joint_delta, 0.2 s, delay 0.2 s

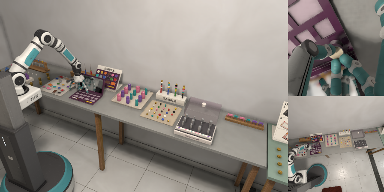R joints 12 45 101 2 31 -22, 600 -108 45, 6 1 -100, 99 14 6, 13, tips 0 -15 146, 89 -28 145, 8 12 146, -8 11 146, -90 -29 145. Torso joints 722. Base. Camera -910 -1374 1219, 78 32 -55, 40 -92 4

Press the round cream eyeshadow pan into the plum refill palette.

R500508500500492499487t500506497i501500500m497495497r503496497l500500500
